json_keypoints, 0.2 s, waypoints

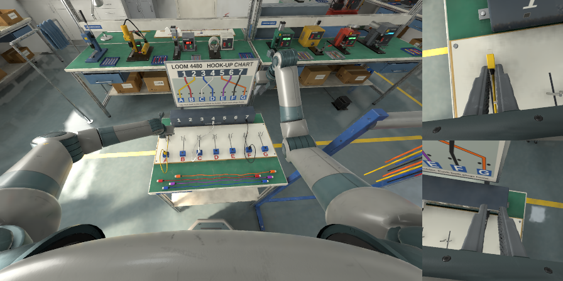R 806 -264 1109, 47 5 -88, 8 -100 -1, 19. L 720 286 837, 49 3 -87, 6 -100 1, 11. Base. Head 0 54. Camera 131 1 1595, 58 0 -82, 0 -100 0
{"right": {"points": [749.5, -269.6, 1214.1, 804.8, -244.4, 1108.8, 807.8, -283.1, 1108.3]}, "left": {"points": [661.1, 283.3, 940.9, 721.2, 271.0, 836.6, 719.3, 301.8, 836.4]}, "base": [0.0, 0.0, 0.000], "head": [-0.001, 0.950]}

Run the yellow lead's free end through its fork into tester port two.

{"right": {"points": [758.9, -275.0, 1223.2, 813.3, -251.5, 1117.1, 816.0, -290.3, 1117.0]}, "left": {"points": [668.5, 249.5, 943.7, 728.4, 242.7, 839.5, 727.1, 262.7, 839.4]}, "head": [-0.002, 0.950]}
